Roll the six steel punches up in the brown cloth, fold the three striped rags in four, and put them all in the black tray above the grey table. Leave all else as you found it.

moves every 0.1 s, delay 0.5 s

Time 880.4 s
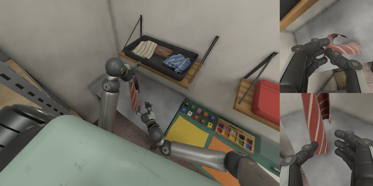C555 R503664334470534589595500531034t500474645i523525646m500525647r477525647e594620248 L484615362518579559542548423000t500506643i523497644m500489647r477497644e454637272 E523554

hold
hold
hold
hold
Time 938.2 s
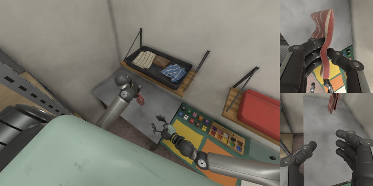C555 R527673309447543573571475566040t500470645i523528647m500528647r477528647e623599237 L493646355530589534576456548002t500508643i523492645m500489646r477492645e438637274 E523554

L505463504503492489500
L506462505503492489500e504495518
L507463506504493490500e503494520
L509467508504495493500
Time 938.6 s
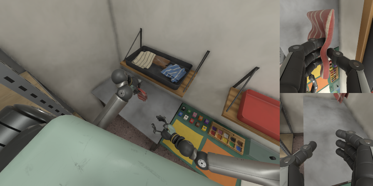C555 R527673309447543573571475566040t500470645i523528647m500528647r477528647e623599237 L495632357537582543562444555002t500508643i523492645m500489646r477492645e437636278 E523554

L511471510504496495500
L512473512504497497500
L512476511504498498500
L507484506
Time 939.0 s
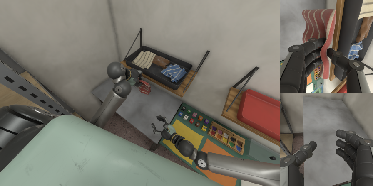C555 R527673309447543573571475566040t500470645i523528647m500528647r477528647e623599237 L498616359543574552545432558002t500508643i523492645m500489646r477492645e437634286 E523554

L502495501501500499500
hold
hold
hold
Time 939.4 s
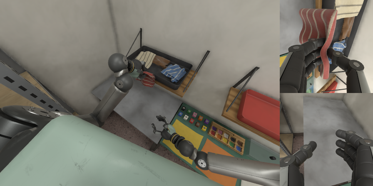C555 R527673309447543573571475566040t500470645i523528647m500528647r477528647e623599237 L504604365544568558539427556002t500508643i523492645m500489646r477492645e440629296 E523554

L499499499
hold
hold
hold
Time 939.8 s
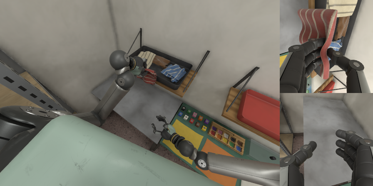C555 R527673308447543573571475566040t500470645i523528647m500528647r477528647e623599237 L504603365545567559538426556002t500508643i523492645m500489646r477492645e441629296 E523554

hold
hold
hold
hold
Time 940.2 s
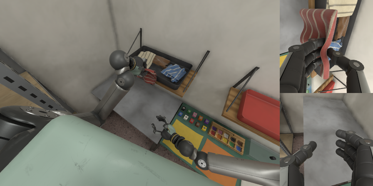C555 R527673308447543573571475566040t500470645i523528647m500528647r477528647e623599237 L504603365545567559538426556002t500508643i523492645m500489646r477492645e441629296 E523554

hold
hold
hold
hold
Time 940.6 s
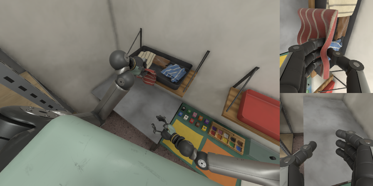C555 R527673308447543573571475566040t500470645i523528647m500528647r477528647e623599237 L504603365545567559538426556002t500508643i523492645m500489646r477492645e441629296 E523554

hold
hold
hold
hold
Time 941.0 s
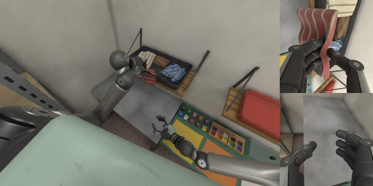C555 R527673308447543573571475566040t500470645i523528647m500528647r477528647e623599237 L504603365545567559538426556002t500508643i523492645m500489646r477492645e441629296 E523554

hold
hold
hold
hold
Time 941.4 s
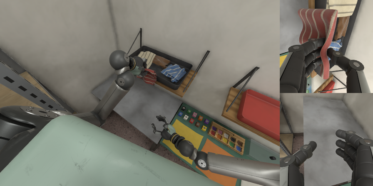C555 R527673308447543573571475566040t500470645i523528647m500528647r477528647e623599237 L504603365545567559538426556002t500508643i523492645m500489646r477492645e441629296 E523554

hold
hold
hold
L505500506500500502500
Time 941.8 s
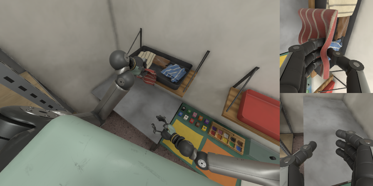C555 R527673308447543573571475566040t500470645i523528647m500528647r477528647e623599237 L504603365545567559538426556002t500508643i523492645m500489646r477492645e441629296 E523554

L511500514499500503500
L514500517498500503500
L514500517498499504500
L513501517499499504500
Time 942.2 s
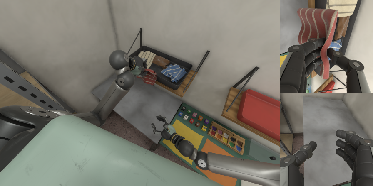C555 R527673308447543573571475566040t500470645i523528647m500528647r477528647e623599237 L504603365545567559538426556002t500508643i523492645m500489646r477492645e441629296 E523554

L512501517499500503500
L512501516498500503500
L512502516497500503500
L512504516496500503500
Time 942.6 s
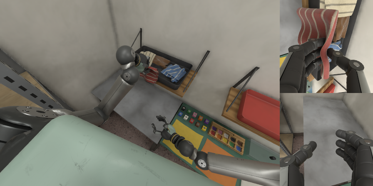C555 R527673308447543573571476566040t500470645i523528647m500528647r477528647e623599237 L510603373541571557542430558002t500508643i523492645m500489646r477492645e446626303 E523554

L512505516496500503500
L512505516496500503500
L512505515495500503500
L512505515495500503500
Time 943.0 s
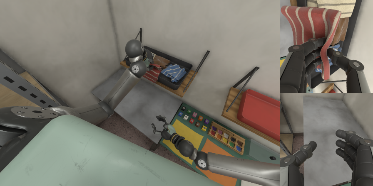C555 R527673308447543573571475566040t500470645i523528647m500528647r477528647e623599237 L516605381537575555545434560002t500508643i523492645m500489646r477492645e453622308 E523554

L511505515496500503500
L506503509
L501500502499500500500
hold
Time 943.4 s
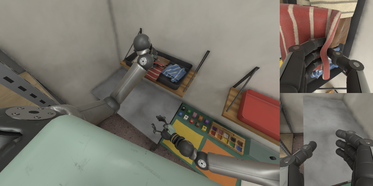C555 R527673308447543573571475566040t500470645i523528647m500528647r477528647e623599236 L521608388533581549548441565002t500508643i523492645m500489646r477492645e461617312 E523554

hold
hold
hold
L502502503498500502500
